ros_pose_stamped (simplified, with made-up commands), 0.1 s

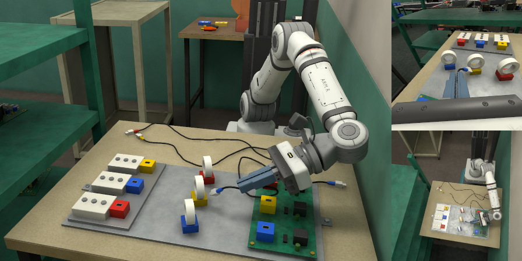R 714 22 82, 32 -87 -38, -94 -35 1, 3. Base. Camera 1337 72 519, -87 -21 -45, -23 97 0
pose: {position: {x: 0.7144, y: 0.0223, z: 0.0825}, orientation: {x: 0.684, y: -0.473, z: 0.453, w: 0.320}}
gripper: {position: 0.0027}
base: {forward: 0.0000, left: 0.0000, turn_left: 0.000}

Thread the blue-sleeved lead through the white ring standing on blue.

pose: {position: {x: 0.7271, y: 0.0167, z: 0.0796}, orientation: {x: 0.683, y: -0.470, z: 0.460, w: 0.319}}
gripper: {position: 0.0000}
